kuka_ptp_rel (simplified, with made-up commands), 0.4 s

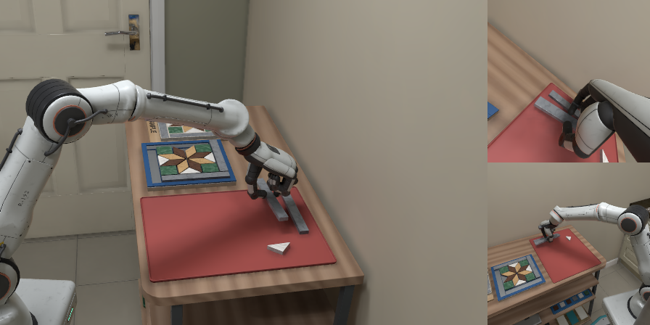R joints -36 26 86 -31 40 23, 654 408 46, 0 0 -100, 96 28 0, 6, tips 25 48 154, 25 88 157, 9 63 90, -14 59 80, -31 60 73. Torso joints 378. Base. Camera 520 -858 891, 4 86 -50, 100 -1 6

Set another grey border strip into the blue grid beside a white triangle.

PTP_REL {A1 -8.15, A2 -4.38, A3 5.35, A4 -8.93, A5 3.75, A6 13.26}
GRIP(0.0)
SET_ring({ring_x 0.3, ring_y 1.3, ring_z -0.8})
